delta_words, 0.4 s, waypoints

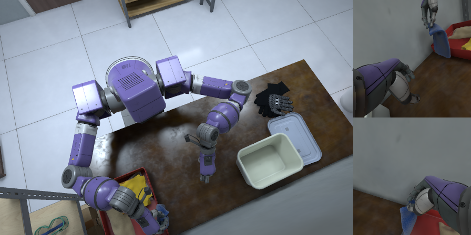R -57 997 -55, 41 90 13, 35 -2 -94, 4, tips 16 39 123, 23 57 125, 6 59 125, -10 44 56. L 115 1056 138, 1 99 -11, -8 11 99, 44, tips 15 -17 124, 24 -76 125, 7 -76 125, -10 -40 66. Base. Camera 1200, 0 94 35, 100 0 0

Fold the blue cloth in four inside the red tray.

R left 23 down 14 near 8 tipnear 1 tipleft 2 close 4t501511496i499495498m500495498r500499500 L right 0 open 1t500500500i500500500m500500500r500500499 B499500500
